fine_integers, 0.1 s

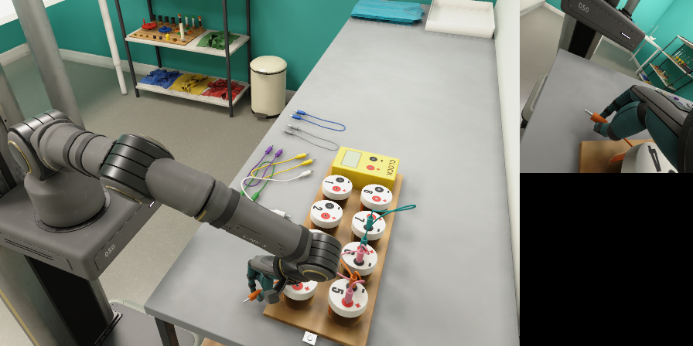R 465 23 32, -11 -17 -98, -84 53 0, 2, tips 13 29 104, 13 50 106, 6 38 54. Base. Camera 661 -414 730, -31 71 -63, 92 39 -1
46463,2319,3181,14258,-25898,1468,231,1253,2925,10415,1332,5029,10561,582,3802,5365,0,0,0

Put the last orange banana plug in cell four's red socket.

46144,5544,6120,13534,-26795,998,0,1335,3659,10201,1425,4353,10352,580,3737,5313,-5,20,0
